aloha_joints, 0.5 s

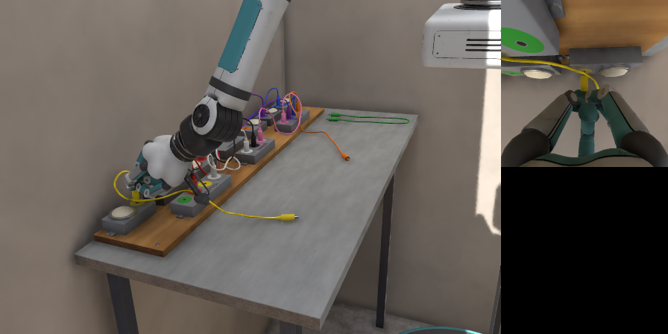R joints -43 69 84 67 -36 -67, 673 385 83, 79 0 -62, 51 56 65, 19, tips 0 21 113, -5 6 130, 5 8 145, 15 -16 87, -9 -2 145. Torso joints 884. Base. Camera 78 1074 473, 41 -83 -38, -91 -42 -5
[-0.749, 1.206, 1.458, 1.169, -0.626, -1.163, 0.12, 0.000, 0.021, 0.113, -0.005, 0.006, 0.130, 0.005, 0.008, 0.145, 0.015, -0.016, 0.087, -0.009, -0.002, 0.145, 0.884, 0.000, 0.000, 0.000]

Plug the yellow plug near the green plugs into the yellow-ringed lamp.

[-0.752, 1.197, 1.473, 1.164, -0.630, -1.153, 0.12, 0.000, 0.027, 0.104, -0.015, 0.005, 0.119, -0.005, 0.001, 0.138, 0.012, -0.017, 0.093, -0.002, 0.003, 0.140, 0.884, 0.000, 0.000, 0.000]
